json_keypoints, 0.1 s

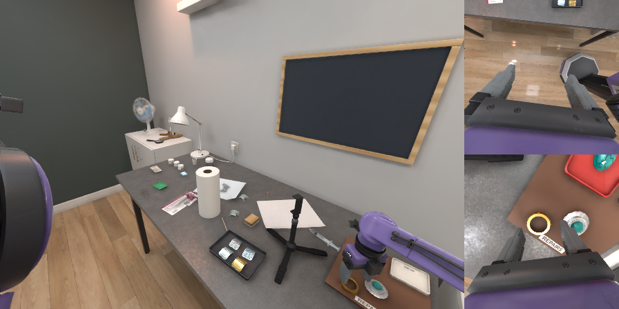R 604 -274 61, 6 1 -100, 28 -96 1, 66. L 350 466 436, 32 -21 -92, -62 -78 -3, 94. Base. Camera 141 20 628, 91 19 -37, 21 -98 0
{"right": {"points": [595.8, -274.5, 180.3, 591.3, -232.4, 60.1, 615.9, -315.0, 61.1]}, "left": {"points": [311.7, 491.5, 546.4, 314.5, 421.4, 433.6, 385.3, 510.7, 437.5]}, "base": [0.0, 0.0, 0.000]}

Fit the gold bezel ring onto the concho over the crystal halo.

{"right": {"points": [602.9, -268.5, 180.7, 589.8, -226.9, 60.9, 616.3, -308.9, 60.5]}, "left": {"points": [311.5, 491.5, 546.6, 314.2, 421.2, 433.8, 385.1, 510.5, 437.6]}}
